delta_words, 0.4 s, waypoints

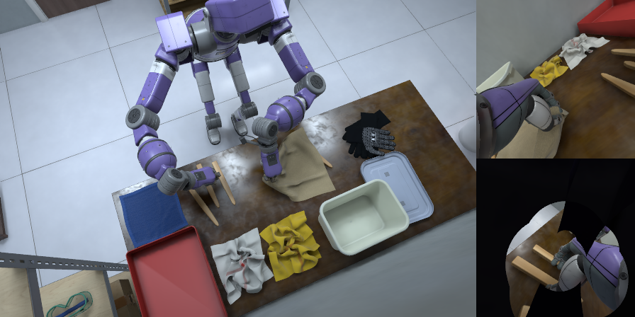R -128 1150 342, 1 100 1, 90 -2 44, 41, tips 15 19 124, 24 75 125, 6 75 125, -10 40 66. L 109 1140 364, 0 100 1, -33 -1 95, 0, tips 16 -42 122, 23 -56 125, 6 -54 124, -10 -43 56. Base. Camera 1200, 0 94 35, 100 0 0

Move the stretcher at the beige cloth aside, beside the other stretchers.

R left 14 up 29 away 3 cw 9 open 7t500495500i500504500m500504500r500501499 L left 34 down 11 near 10 tipaway 0 open 1t501492497i499505498m500502498r500500500 B500500500
